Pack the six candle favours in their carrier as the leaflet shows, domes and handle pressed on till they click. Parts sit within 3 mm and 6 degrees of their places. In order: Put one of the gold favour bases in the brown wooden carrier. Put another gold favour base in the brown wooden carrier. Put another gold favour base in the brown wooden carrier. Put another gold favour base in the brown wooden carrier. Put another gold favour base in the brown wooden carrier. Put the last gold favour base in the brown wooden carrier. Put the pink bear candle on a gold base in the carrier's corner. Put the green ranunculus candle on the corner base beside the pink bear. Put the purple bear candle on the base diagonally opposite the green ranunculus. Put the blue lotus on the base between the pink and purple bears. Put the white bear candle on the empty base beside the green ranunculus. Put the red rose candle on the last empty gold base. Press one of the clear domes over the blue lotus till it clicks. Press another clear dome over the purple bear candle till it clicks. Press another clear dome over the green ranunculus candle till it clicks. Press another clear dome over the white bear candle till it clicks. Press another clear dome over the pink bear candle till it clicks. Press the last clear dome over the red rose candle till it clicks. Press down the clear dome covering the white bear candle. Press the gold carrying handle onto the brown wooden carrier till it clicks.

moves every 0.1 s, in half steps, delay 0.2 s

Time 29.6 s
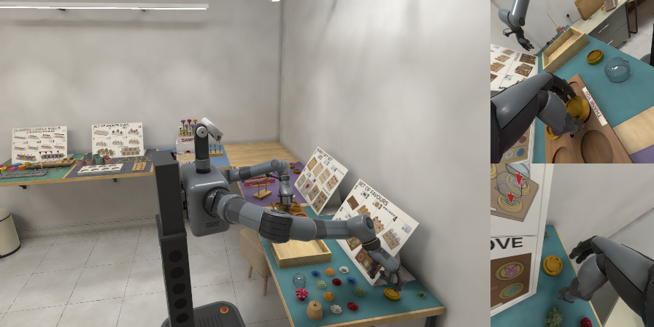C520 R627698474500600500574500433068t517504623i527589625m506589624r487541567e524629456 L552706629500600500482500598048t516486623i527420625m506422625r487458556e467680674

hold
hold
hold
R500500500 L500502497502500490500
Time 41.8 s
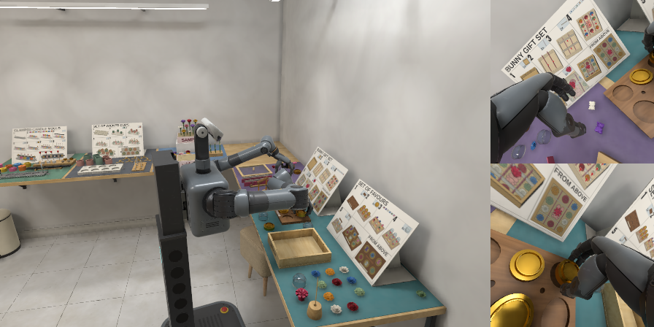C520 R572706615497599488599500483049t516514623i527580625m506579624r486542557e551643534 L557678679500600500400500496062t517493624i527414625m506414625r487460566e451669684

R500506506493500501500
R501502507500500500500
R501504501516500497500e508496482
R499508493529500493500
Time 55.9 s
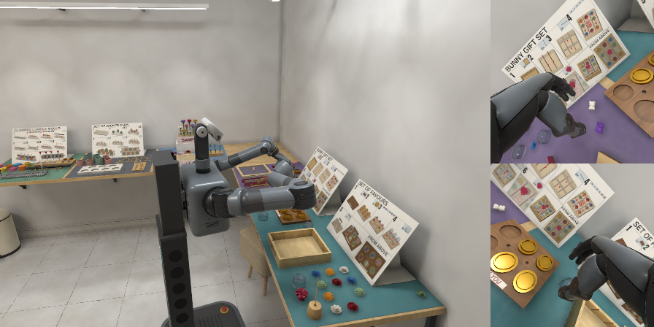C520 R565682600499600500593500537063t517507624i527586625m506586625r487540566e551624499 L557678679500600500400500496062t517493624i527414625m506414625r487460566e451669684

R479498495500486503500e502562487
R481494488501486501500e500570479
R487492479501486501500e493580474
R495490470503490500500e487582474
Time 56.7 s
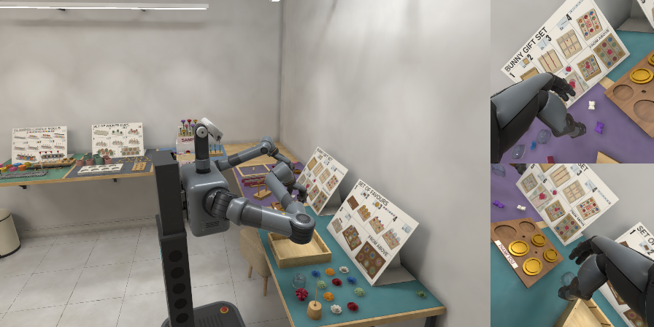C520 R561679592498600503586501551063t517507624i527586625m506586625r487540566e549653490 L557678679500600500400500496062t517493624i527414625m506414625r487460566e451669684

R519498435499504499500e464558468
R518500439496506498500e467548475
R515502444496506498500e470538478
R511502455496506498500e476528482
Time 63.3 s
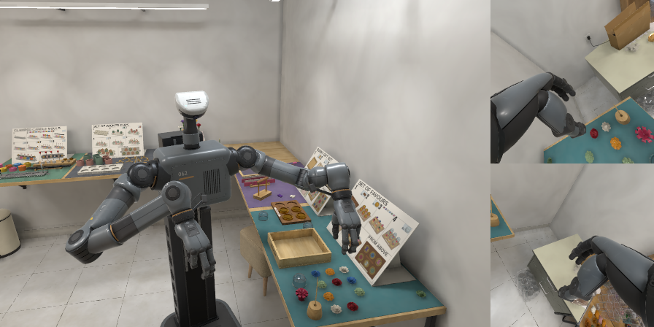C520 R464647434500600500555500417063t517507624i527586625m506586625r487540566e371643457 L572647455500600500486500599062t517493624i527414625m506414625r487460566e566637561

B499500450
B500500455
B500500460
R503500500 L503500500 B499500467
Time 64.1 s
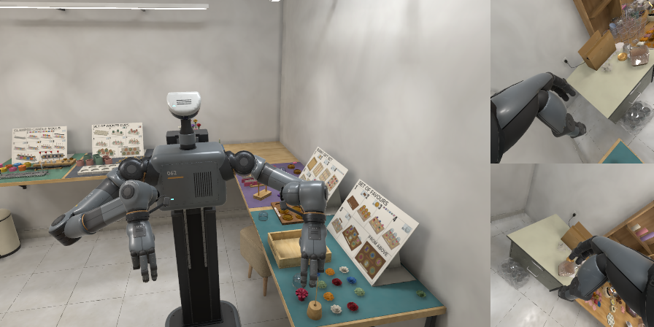C520 R429647432500600500530500405063t517507624i527586625m506586625r487540566e345643480 L539646423500600500514500599062t517493624i527414625m506414625r487460566e562637527

hold
B496500499
B487500500
B478500501
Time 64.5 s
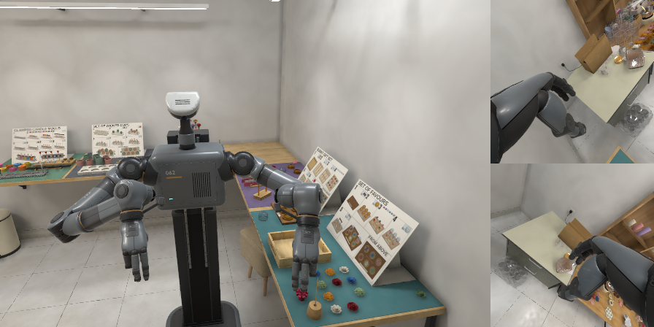C520 R424647433500600500527500404063t517507624i527586625m506586625r487540566e343643483 L534646420500600500517500599062t517493624i527414625m506414625r487460566e561637523

B469500501
B461500501
B453500500
B447500500
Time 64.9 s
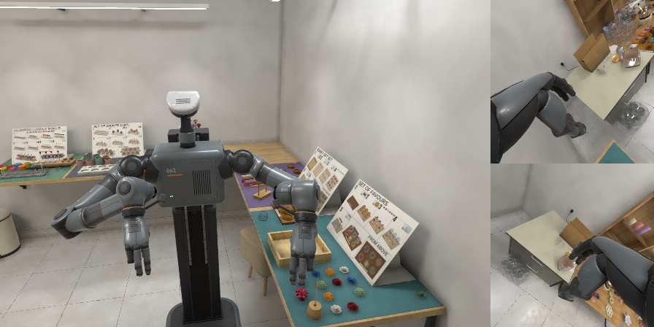C520 R424647441500600500527500404063t517507624i527586625m506586625r487540566e342643491 L534647429500600500517500599062t517493624i527414625m506414625r487460566e560637532

B441500500
B437500500
B434500501
B432500501
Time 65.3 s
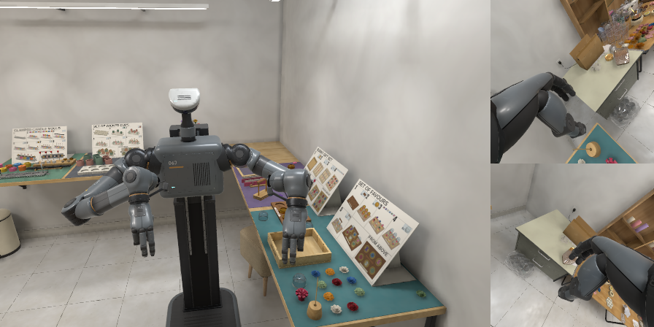C520 R420647463500600500527500404063t517507624i527586625m506586625r487540566e339643514 L531647451500600500517500599062t517493624i527414625m506414625r487460566e557637554

B430500501
B431500501
B433500501
B436500501
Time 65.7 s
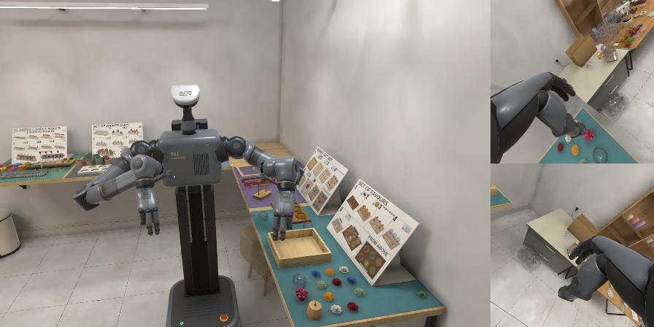C520 R416647493500600500527500404063t517507624i527586625m506586625r487540566e335643543 L526646481500600500517500599062t517493624i527414625m506414625r487460566e553637584

B440500500
B445500500
B451500500
B459500500
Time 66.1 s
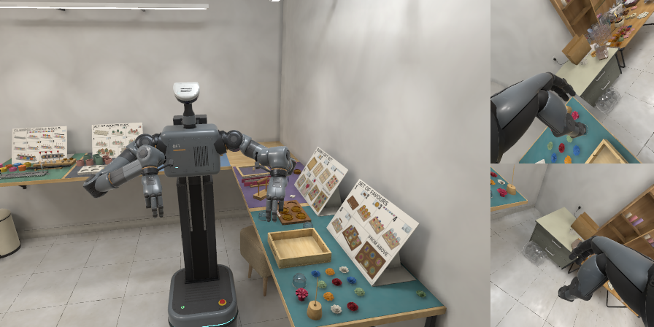C520 R412646521500600500527500404063t517507624i527586625m506586625r487540566e331643571 L523646510500600500516500599062t517493624i527414625m506414625r487460566e549637612

B467500500
B475500500
B484500500
B493500501
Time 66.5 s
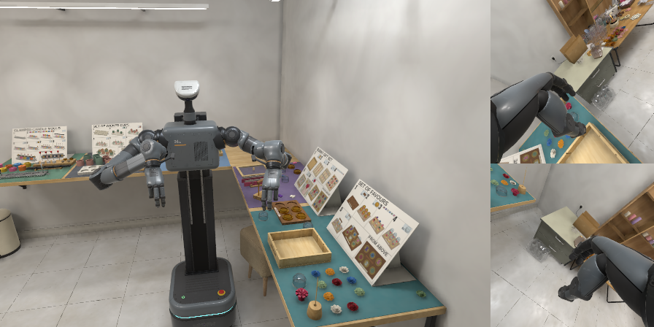C520 R410646540500600500527500404063t517507624i527586625m506586625r487540566e328643589 L520646529500600500516500599062t517493624i527414625m506414625r487460566e546637630

B494500508
B486500522
L503500503 B475499539
R504494513 L505494514 B466498553
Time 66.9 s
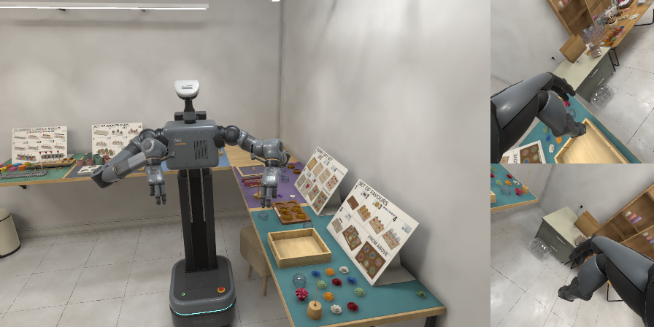C520 R410647544500600500528500404063t517507624i527586625m506586625r487540566e328643593 L520646533500600500516500599062t517493624i527414625m506414625r487460566e545637636

B458498563
R502496509 B454497567
B453497569
B455497566
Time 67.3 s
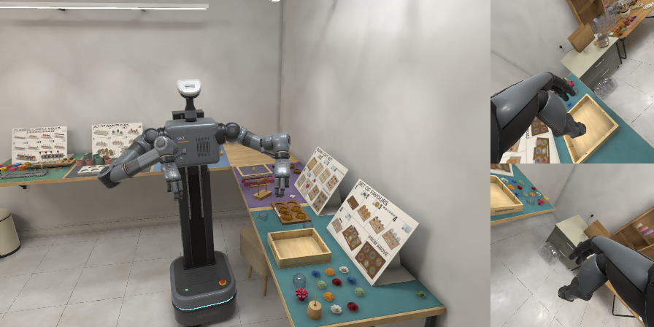C520 R426647557500600500542500409063t517507624i527586625m506586625r487540566e337643594 L537647563500600500501500600062t517493624i527414625m506414625r487460566e546637668

L499500499 B460498557
B467498547
L499500496 B476499534
R499502493 B487499517
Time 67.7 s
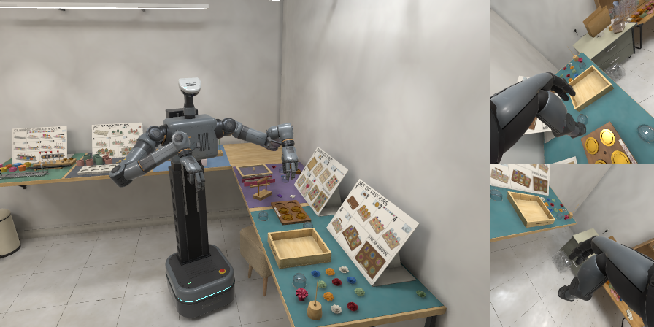C520 R443646579500600500559500419063t517507624i527586625m506586625r487540566e349643597 L551646607500600500481500598062t517493624i527414625m506414625r487460566e539637712

L498504489
hold
hold
R499500501
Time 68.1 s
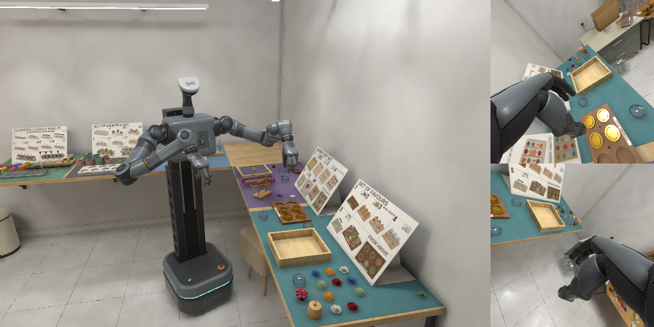C520 R448646588500600500564500423063t517507624i527586625m506586625r487540566e353643599 L553646622500600499475501597062t517493624i527414625m506414625r487460566e535637726

hold
hold
hold
hold
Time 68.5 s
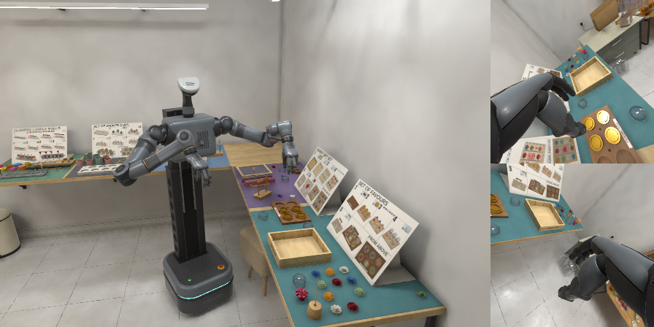C520 R447647587500600500564500423063t517507624i527586625m506586625r487540566e352643599 L553646621500600500475500597062t517493624i527414625m506414625r487460566e535637725

hold
hold
R483498499500498500500 L503502521500498500500t500503500i500497500m500497500
R466500492500496500500 L506508543
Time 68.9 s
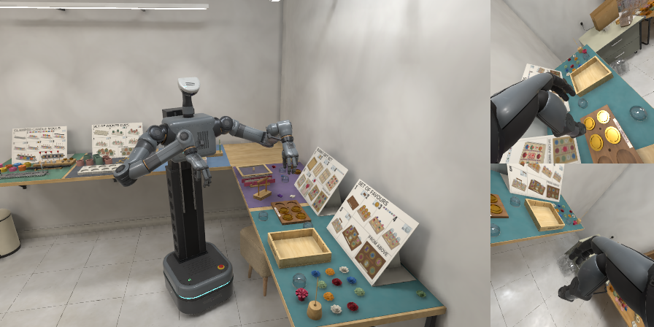C520 R448647587500600500564500423063t517507624i527586625m506586625r487540566e352643599 L553647621500600500475500597062t517493624i527414625m506414625r487460566e535637725

R447506488500494500500 L509514567500496500500
R438512488500492500500e439526543 L512516586500494500500
R448518490500492500500e474560552 L513518598500492500500
R465518494500494500500e511580552 L515520604501492499500
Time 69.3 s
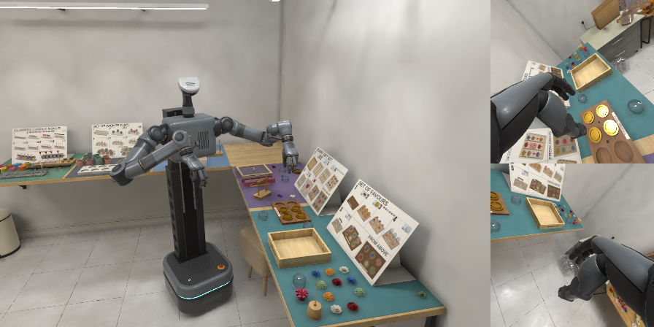C520 R441647585500600500566500425063t517507624i527586625m506586625r487540566e345644602 L554648629500600500473500596067t517495624i527411625m506411625r487460566e533638734

R483512496e519556534 L519524606503492500500
L519526606503492500500
L517524606501492501500
R499500499 L515524607501492501500
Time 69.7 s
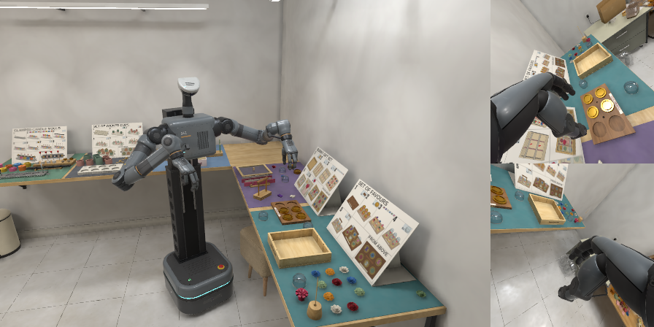C520 R432651583501600500569500428063t517507624i527586625m506586625r487540566e343657612 L557653651500600499467501595068t517495624i527411625m506411625r487460566e525641753

L516524609503494500500
L516524609503494500500
L517526606503492500500
L517526606503492500500
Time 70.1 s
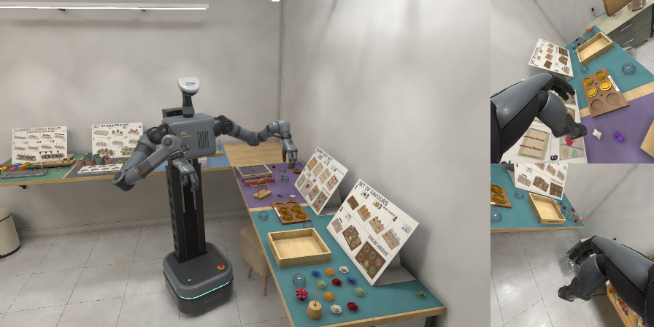C520 R432651583500600500569500428063t517507624i527586625m506586625r487540566e344657612 L561658674500600499462501593068t517495624i527411625m506411625r487460566e511648767

L515526607501492501500
L515526607501492501500
L517526606501492501500
L517526606503492500500
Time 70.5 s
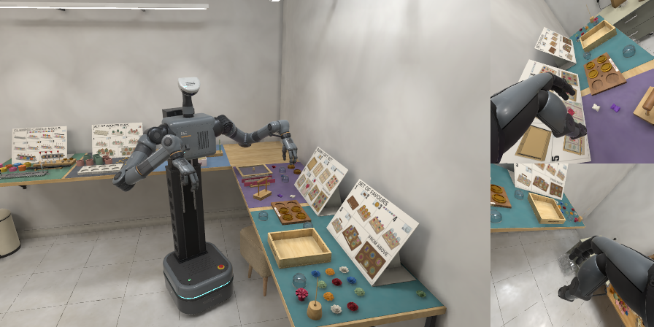C520 R432651583500600500569500428063t517507624i527586625m506586625r487540566e344657612 L564663697500600499457501590068t517495624i527411625m506411625r487460566e497652776

L517528606501492499500
L515526604500492500500
L515526604501492501500
L515528604501492501500
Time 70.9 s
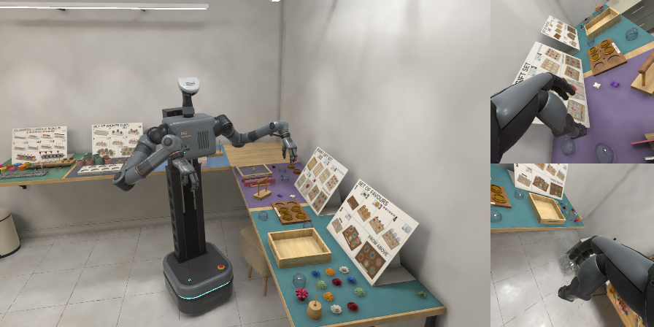C520 R432651583500600500569500428063t517507624i527586625m506586625r487540566e344657612 L568669721500600500451501587068t517495624i527411625m506411625r487460566e485654780

L515528604500492500500
L515528604501492499500
L517528603501492499500
L515528601500492500500
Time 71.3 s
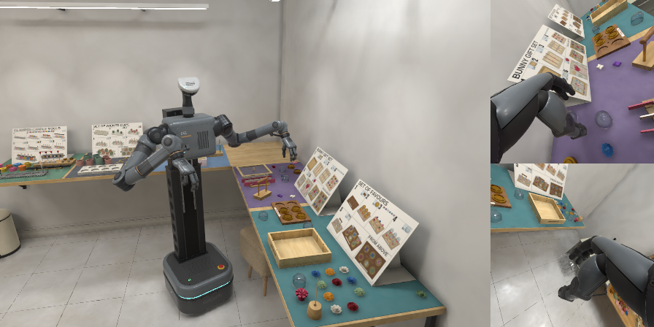C520 R432651583500600500569500428063t517507624i527586625m506586625r487540566e344657612 L571675743500600499446501584068t517495624i527411625m506411625r487460566e478654782

L515530601501492501500
L515532601503492500500
L515534601501492499500
L514534600500492500500
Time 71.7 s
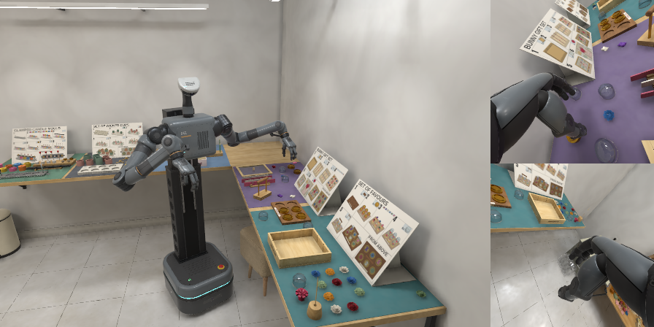C520 R432651583500600500569500428063t517507624i527586625m506586625r487540566e344657612 L575682766500600499441500581068t517495624i527411625m506411625r487460566e477652784

L516538599500492500500
L516540596501492499500
L515544589501494499500
L513546577501494499500
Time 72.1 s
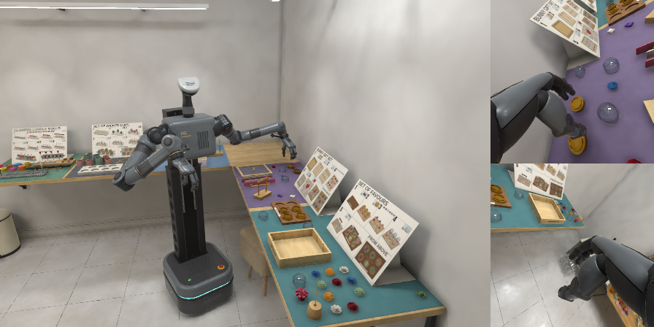C520 R432651583500600500569500428063t517507624i527586625m506586625r487540566e344657612 L578690788500600499437500577068t517495624i527411625m506411625r487460566e482650784

L508544554503494500500
R500500500 L505538530503496500500
L504522513
L501506504
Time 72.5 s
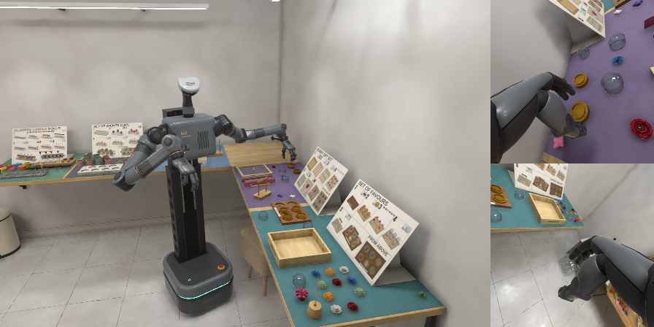C520 R432651583500600500569500428063t517507624i527586625m506586625r487540566e344657612 L581699805500600499433500574068t517495624i527411625m506411625r487460566e491646783

hold
hold
hold
L513496491
L524494482
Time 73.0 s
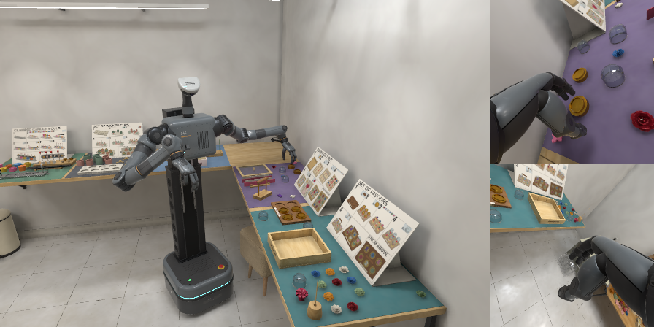C520 R432651583500600500569500428063t517507624i527586625m506586625r487540566e344657612 L581702807500600500433500574068t517495624i527411625m506411625r487460566e492646782

L530498479
L527504482
L516504488
hold
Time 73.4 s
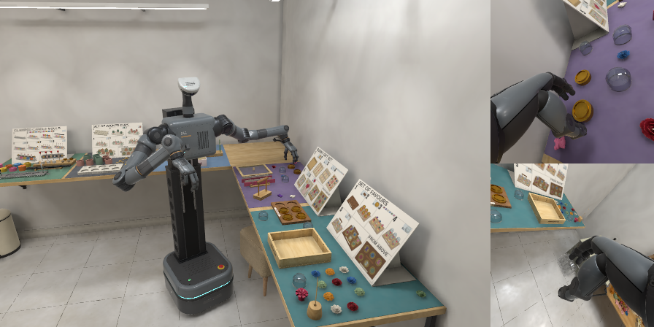C520 R432651583500600500569500428063t517507624i527586625m506586625r487540566e344657612 L585702804500600500433500574068t517495624i527411625m506411625r487460566e496645781

hold
hold
L499508501499498499500
L499518501
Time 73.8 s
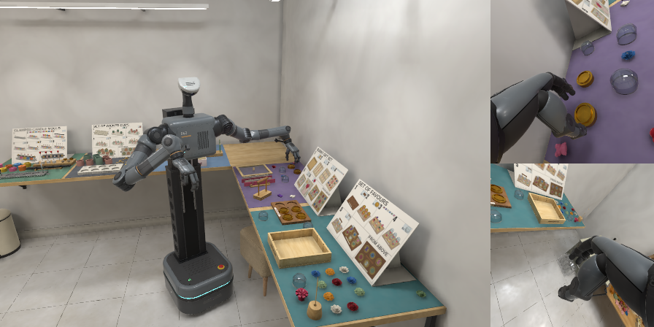C520 R432651583500600500569500428063t517507624i527586625m506586625r487540566e344657612 L587702803500600500433500574068t517495624i527411625m506411625r487460566e497645780

L499528501
L499536501
L499538501
L500534500
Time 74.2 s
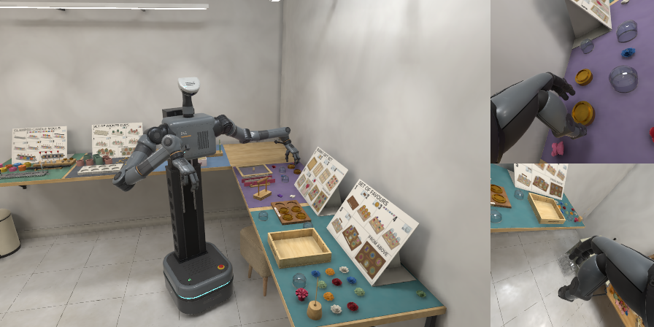C520 R432651583500600500569500428063t517507624i527586625m506586625r487540566e344657612 L587706803501600500432501573068t517495624i527411625m506411625r487460566e498646779

L500520500
hold
hold
Lt500497500i500502500m500503500
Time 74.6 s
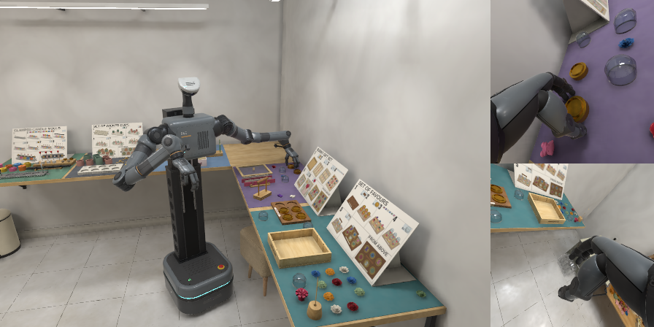C520 R432651583500600500569500428063t517507624i527586625m506586625r487540566e344657612 L587713803500600500432501573068t517495624i527411625m506411625r487460566e501647777

L500502500i500501500m500501500
L500504500t500493500i500503500m500503500r500499499
L500506500t500497500i500503500m500503500r500500501
L500506500t500496500r500499500
L500500500t500501500r500500501 B500500500
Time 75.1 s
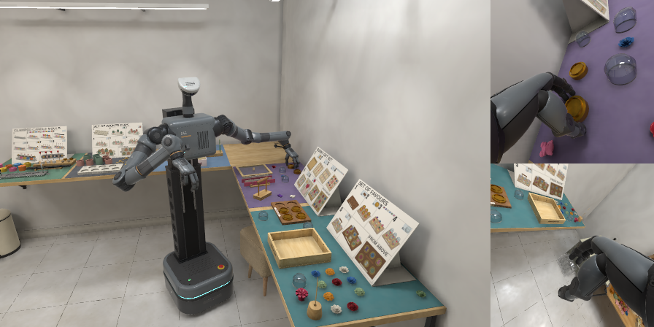C520 R432651583500600500569500428063t517507624i527586625m506586625r487540566e344657612 L587713803501600500432501573063t517492624i527412625m506413625r487460566e501647777

Li500501500
hold
hold
hold
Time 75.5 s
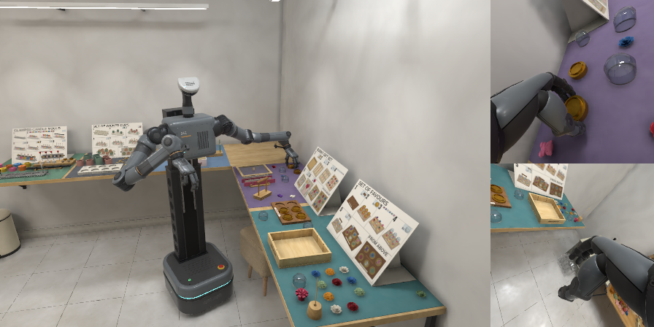C520 R432651583500600500569500428063t517507624i527586625m506586625r487540566e344657612 L587713803500600500432500573059t517491624i527415625m506416625r487460566e501647777

hold
Lt499500500
L500496500
L500492500t499497500i500503500m500503500
Lt500495500i500505500m500505500
Lm500505500
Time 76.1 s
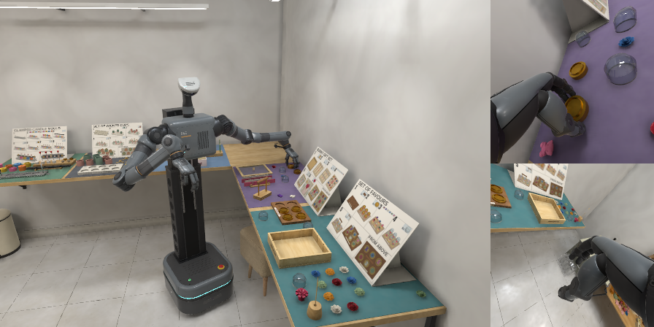C520 R432651583500600500569500428063t517507624i527586625m506586625r487540566e344657612 L587713803500600500432500573059t516491624i527415625m506416625r487460567e501647777

Lt500496500i500505500m500505500
Lt500498500i500501500m500501500
Lt501493499i500503499m500502499r500500498
Lt501487499i500505500m500504499r500500497
Lt501487499i500506500m500505499
Lt501487499i499508500m500507499r500500497
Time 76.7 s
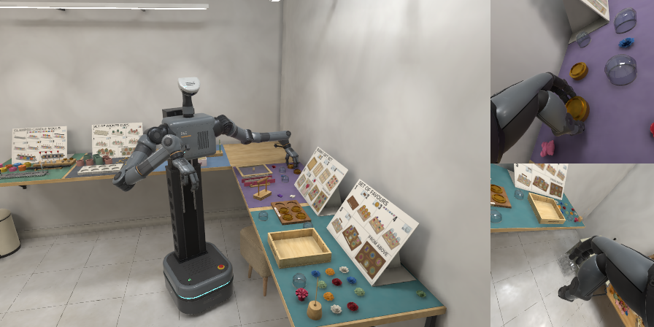C520 R432651583500600500569500428063t517507624i527586625m506586625r487540566e344657612 L587712803501600500432501573051t516487624i527419625m506421625r487460566e500647777

Li499509499r500500497
hold
Lr500500497
hold
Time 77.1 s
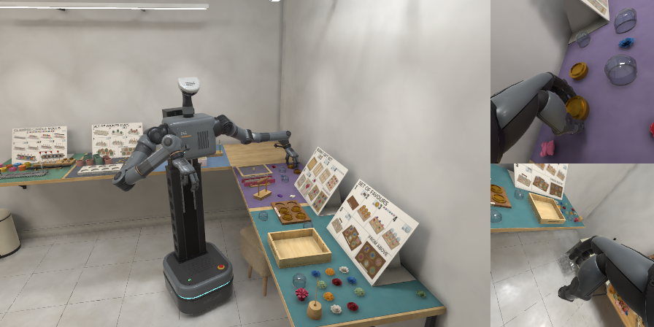C520 R432651583500600500569500428063t517507624i527586625m506586625r487540566e344657612 L587712803501600500432501573049t517486624i527420625m506421625r487460562e500647777

L500496500
L500482497500502500500t501486498r500499498
L498464491
L492448473501504501500
